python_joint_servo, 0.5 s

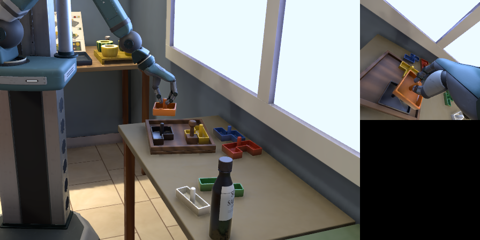R joints -85 32 116 -6 -1, 95 549 157, 1 2 -100, 8 100 2, 6, tips 16 37 124, 23 59 125, 6 58 124. Torso joints 633. Base. Camera 1595 563 647, -94 3 -35, 2 100 4
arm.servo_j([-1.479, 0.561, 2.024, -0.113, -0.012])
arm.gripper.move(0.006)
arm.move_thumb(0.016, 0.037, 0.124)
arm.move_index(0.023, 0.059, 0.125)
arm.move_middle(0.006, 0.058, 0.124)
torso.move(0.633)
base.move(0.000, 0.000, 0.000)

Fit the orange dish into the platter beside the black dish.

arm.servo_j([-1.650, 0.609, 2.072, -0.211, 0.001])
arm.gripper.move(0.000)
arm.move_thumb(0.016, 0.046, 0.121)
arm.move_index(0.022, 0.054, 0.123)
arm.move_middle(0.006, 0.054, 0.123)
